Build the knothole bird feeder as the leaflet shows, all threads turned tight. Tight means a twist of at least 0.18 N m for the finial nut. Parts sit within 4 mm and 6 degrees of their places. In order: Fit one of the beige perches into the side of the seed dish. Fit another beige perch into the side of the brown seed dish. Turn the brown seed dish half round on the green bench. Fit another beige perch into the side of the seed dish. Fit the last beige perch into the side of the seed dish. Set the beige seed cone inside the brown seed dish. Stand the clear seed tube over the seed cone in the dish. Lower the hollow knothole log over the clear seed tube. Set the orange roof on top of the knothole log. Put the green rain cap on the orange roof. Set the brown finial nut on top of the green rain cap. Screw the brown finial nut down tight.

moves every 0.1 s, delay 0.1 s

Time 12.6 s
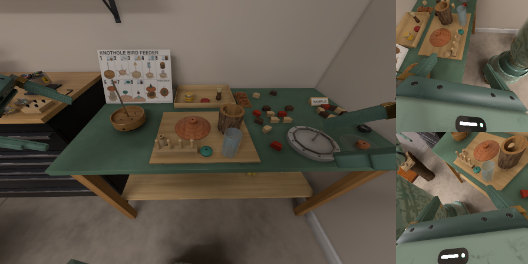C544 R555542288431565532555518582110e628563243 L425547307574563522504529404110e370571254

hold
R500497499e503493495 L500497499e499496498
R500490498e507480487 L500490498e497487494
R500481498501500500500e508468481 L499482498501500500500e495477491
R500474497e506462482 L499475498e495470491
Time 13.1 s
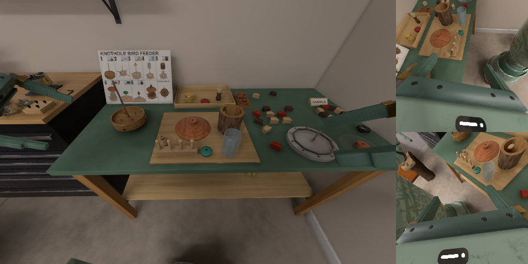C544 R555541289431565532555517582110e631559240 L425546308574563522504530405110e369569253

R500471498e504461486 L500471498e494466493
R500476500e502468489 L500475499e496470494
R500479501e501472490 L500479500e497474494
R500480500e500473491 L500480500e498475494
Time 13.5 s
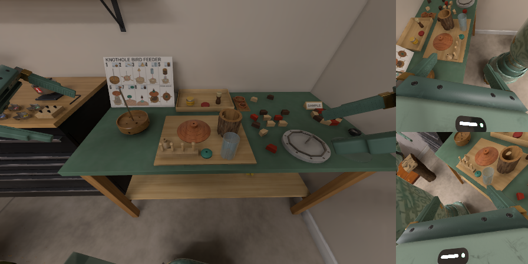C544 R556540292431565532555517582110e632556240 L426545312574563523504530405110e368567255

R500478500e500472491 L500478500e497473495
R500479500e500473492 L500479500e498473495
R500482501e500474491 L500482501e498475495
R500488501e501478490 L500488501e499481494
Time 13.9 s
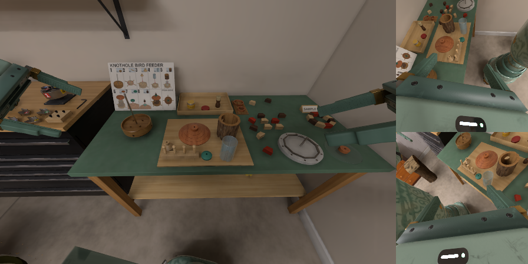C544 R557540296431565532555517582110e633554240 L427546316574563523504530405110e367565257

R501495501e501487492 L500495501499500500500
hold
R500500500499500500500
R500499500
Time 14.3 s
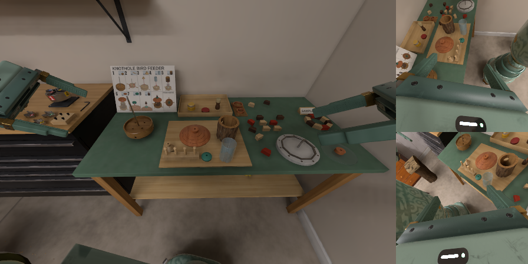C544 R557543298431565532555518582110e634552239 L427548317574563522504529404110e367564256

hold
L500499499
B500503499
B499509496
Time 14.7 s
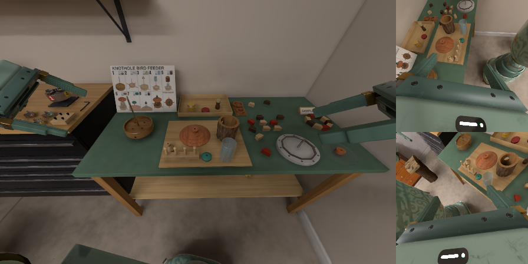C544 R557542298431565532555518582110e634552239 L427548317574563522504529404110e367564256

B498515494
B497520492
B497525490
B497530487
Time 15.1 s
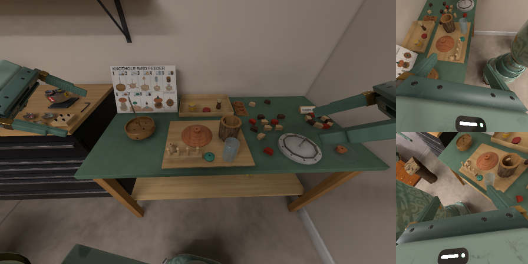C544 R557542298431565532555518582110e635552239 L427548317574563522504529404110e368564256

B496535486
B496540484
B496543483
B495547481
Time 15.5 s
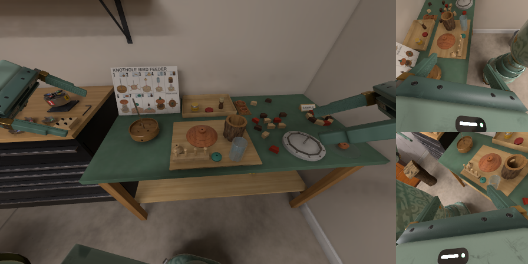C544 R557542298431565532555518582110e636552240 L427548317574563522504529404110e369564255

B495549480
B495552479
B494554478
B494555478
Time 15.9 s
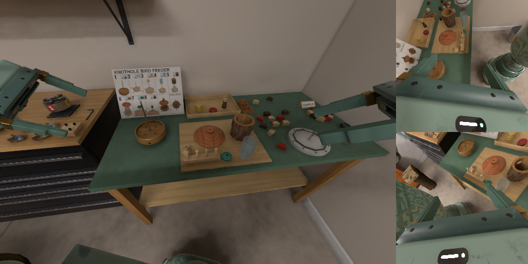C544 R557542298431565532555518582110e633552239 L427548317574563522504529404110e367564256

B494555478
B495555478
B495555478
B495553478
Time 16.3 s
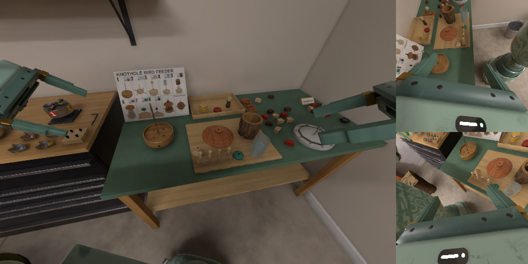C544 R557542298431565532555518582110e636552240 L427548317574563522504529404110e370564255

B494552479
B494550480
B495546481
B496543482
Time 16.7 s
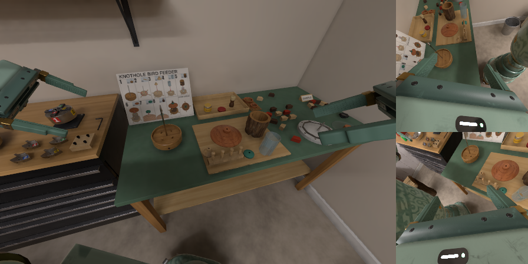C544 R557542298431565532555518582110e634552239 L427548317574563522504529404110e368564257

B496539484
B496535486
B496530488
B497525490
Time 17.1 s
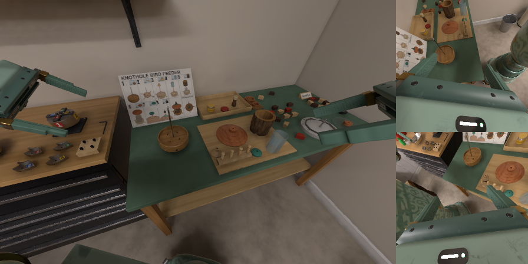C544 R557542298431565532555518582110e634552239 L427548317574563522504529404110e368564256

B498520492
B499515494
B499509496
hold
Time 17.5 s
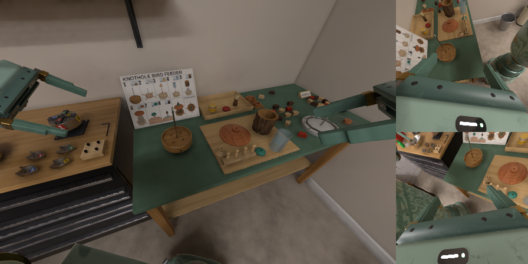C544 R557542298431565532555518582110e634552239 L427548317574563522504529404110e368564256

hold
hold
hold
hold
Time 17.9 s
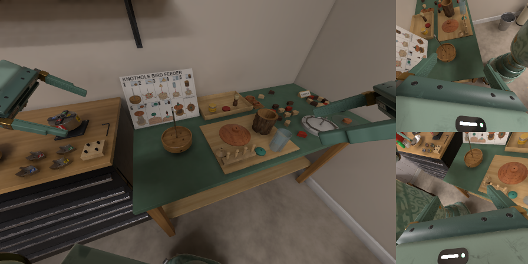C544 R557542298431565532555518582110e633552239 L427548317574563522504529404110e367564256

hold
hold
hold
L500500500499499500500
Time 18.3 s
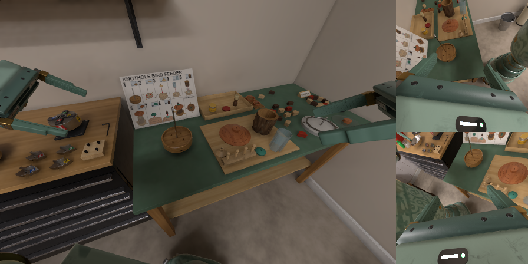C544 R557542298431565532555518582110e633552239 L427548317574563522504529404110e367564256

L501501501497498498500
L502503503494496497500e502504504
L503505504490494496500
L505506506486492494500e504507508
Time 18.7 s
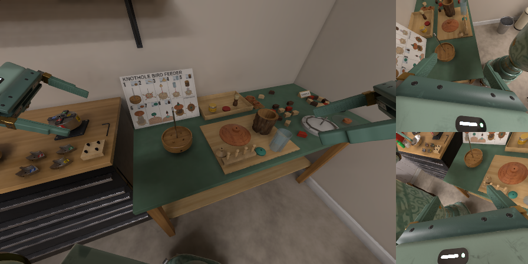C544 R557542298431565532555518582110e634552239 L427548318575563521508523403110e368564257

L507507507483491493500e506509511
L510508509480489493500e508510514
L512510510477488493500e508509515
L516511511474487493500e509510517
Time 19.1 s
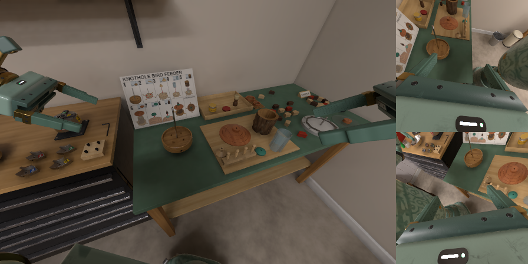C544 R557542298431565532555518582110e634552239 L431553322579560515526490404110e371568263

L519511512471486493500e511509521
L523511513469486494500e513508524
L527511512467485496500e514506526
L530511512465485498500e516504528
